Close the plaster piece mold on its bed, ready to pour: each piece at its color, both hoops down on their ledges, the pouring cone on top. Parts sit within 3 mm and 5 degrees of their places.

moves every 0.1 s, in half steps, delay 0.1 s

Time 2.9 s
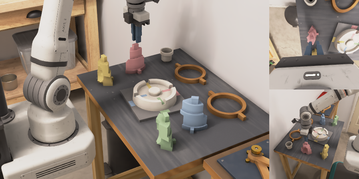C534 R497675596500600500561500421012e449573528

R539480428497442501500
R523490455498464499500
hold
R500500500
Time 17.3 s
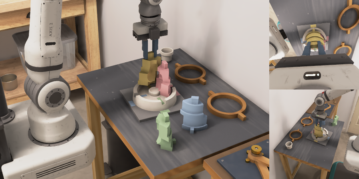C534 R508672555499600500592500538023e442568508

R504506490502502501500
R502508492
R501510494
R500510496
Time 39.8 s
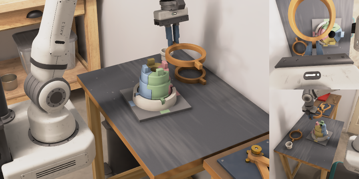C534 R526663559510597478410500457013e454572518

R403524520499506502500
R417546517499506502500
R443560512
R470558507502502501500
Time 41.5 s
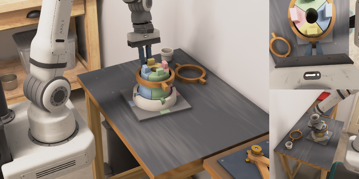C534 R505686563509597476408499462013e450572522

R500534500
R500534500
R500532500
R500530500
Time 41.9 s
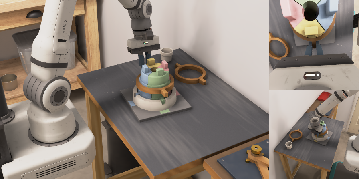C534 R505693563509597476408499462013e453574525

R500524500
R500514500
R498506499
hold
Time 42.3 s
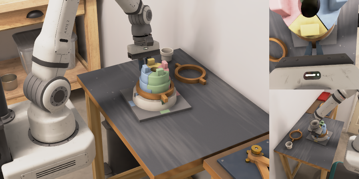C534 R505698563509597476408499462013e455575528

hold
R500502500500500500514
hold
hold
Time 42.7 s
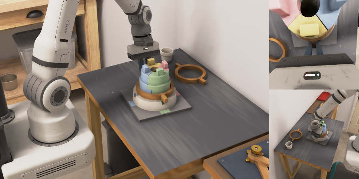C534 R505698563509597476408499462015e455575528

hold
hold
hold
R500478500
R504458505502500501500
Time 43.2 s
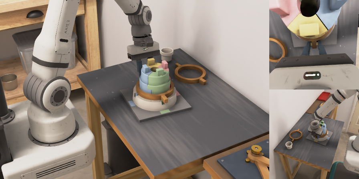C534 R505698563509597476408499462027e455575528

R520448524505496503500
R539458547507492504507
R555478567510490504500
R564498576511488505500
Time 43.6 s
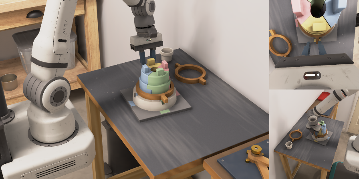C534 R509690568508597479409499459027e454574526

R569512579513488506500
R568518581513488506500
R566522580513486506500
R564524579512486507500
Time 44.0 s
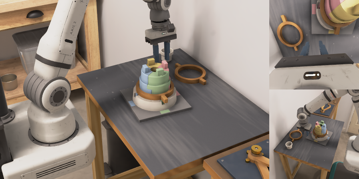C534 R522691583506599488412499452034e464581535

R564532576512488507500
R559538571513490506500
R546542556510490504500
R531542538507494504500
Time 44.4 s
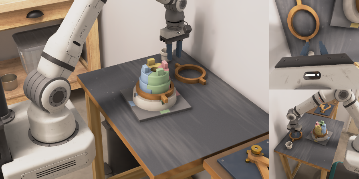C534 R535697599501600496417499445034e476592545

R515532518503496502500
R506516506
R499504502501500498500
hold
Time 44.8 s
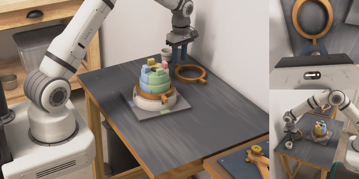C534 R539704604499600499419499442034e481598549

hold
hold
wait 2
R499510497
R498522496
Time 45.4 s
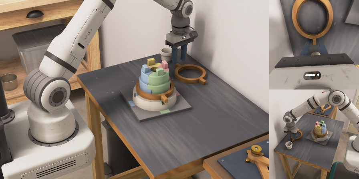C534 R539704604500600499419499442034e481598549

R498532499
R500530500500500500466
R500522500
R500514500
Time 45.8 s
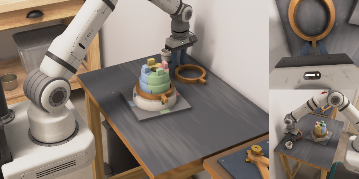C534 R539709604500600499419499442034e482600550

R500506500
hold
hold
hold
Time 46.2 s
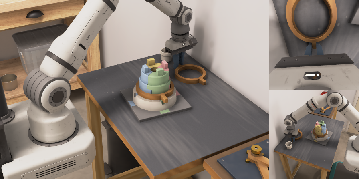C534 R539711604500600499419499442013e483601551

hold
hold
hold
R498498499
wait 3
R500478500
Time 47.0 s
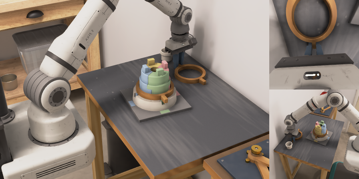C534 R539711604500600499419499442013e483600551

R500454500
R498424499
R496408495
R494396491500502500500
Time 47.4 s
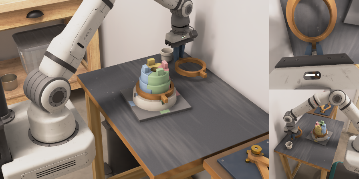C534 R539701604500600499419499442013e481597548

R489394484
R482396475500504500500
R473402467498506499500
R463414454498508499500
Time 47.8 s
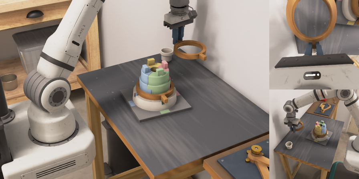C534 R536680600500600500417500444013e474588541

R452428440499508502500
R444450426499510502500
R439470420499512502500
R433490417499512502500
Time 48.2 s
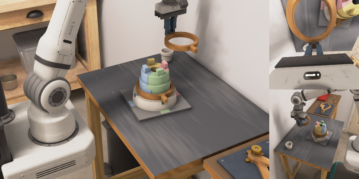C534 R526667588500600500414499449013e463578530

R433500417499512502500
R434508415500512500500
R437512419500514500500
R446516432499512502500
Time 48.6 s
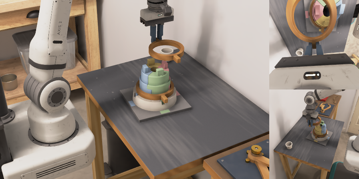C534 R513667571500600500410500457013e450571517

R460520450499508502500
R479516473
R491510488
hold
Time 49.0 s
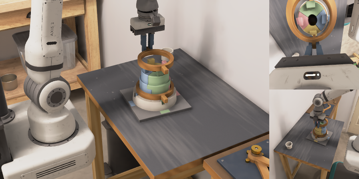C534 R506670562499600500408499462013e442569509

hold
hold
R499510502498500499500
R501522503497500498500
R501530503
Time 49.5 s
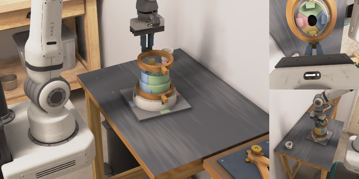C534 R506671561499600500408499462013e442569510

R500530500
R501526498
R500522500
R500524500
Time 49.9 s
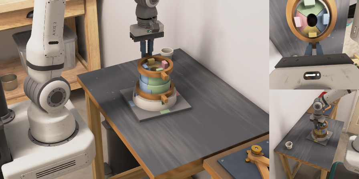C534 R506677562500600498408499462013e445569512

R500528500
R500530500
R500530500
R500522500
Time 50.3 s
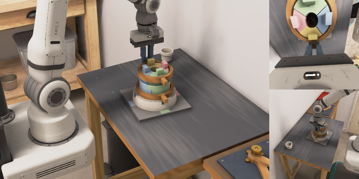C534 R506683562500600498408499462013e447570514

R500514500
hold
R500502500
hold
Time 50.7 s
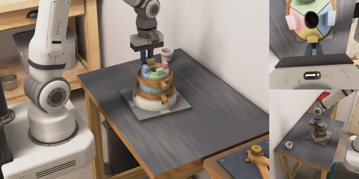C534 R506686562500600498408499462013e449571515

hold
R500500500500500500514
hold
hold
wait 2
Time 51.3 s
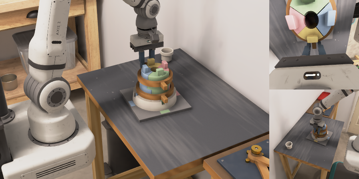C534 R506686562500600498408499462027e449571515

hold
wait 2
R500478500
R501458505
R511450528500498500500
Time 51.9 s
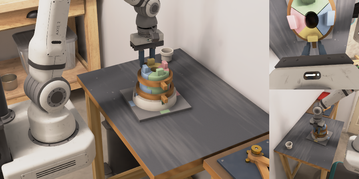C534 R506684562500600498408499462027e448570515

R520460555500496500540
R531480580500496500540
R535498592502496501540
R537512597502496501538
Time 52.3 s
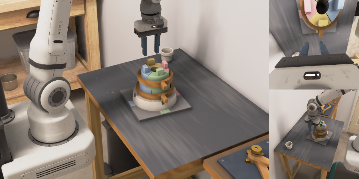C534 R510677574500600498409499460042e450571518

R537520597500494500500
R535522596
R536524595503496499500
R537526593503496499500
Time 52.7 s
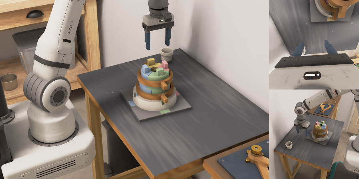C534 R517681594499600498410499457075e460578532

R536528590503494499500
R535534589
R532540583500496500500
R524544564500496500500
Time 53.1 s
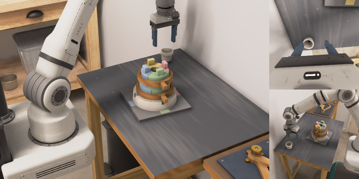C534 R525687612499600499411499454075e469588546

R515540544
R508526521
R505514508
hold
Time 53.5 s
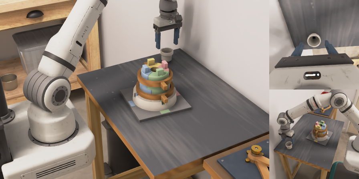C534 R528695620499600499412499452075e474597555

hold
hold
R498514499
R499528497
R501536498
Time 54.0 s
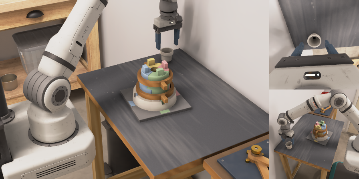C534 R528696620500600499412499452075e474597555

R501532498500500500476
R500522500
R500514500
hold
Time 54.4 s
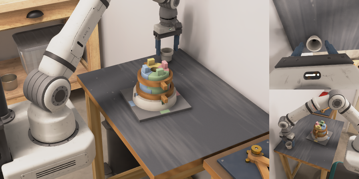C534 R528702620499600499412499452075e476600556

hold
hold
hold
R500478500
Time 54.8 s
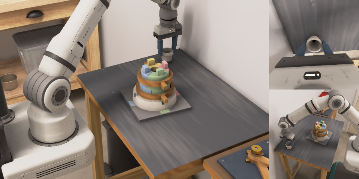C534 R528703620499600499412499452055e476600556

R499454495500500500495
R493434473
R488430446
R484430422
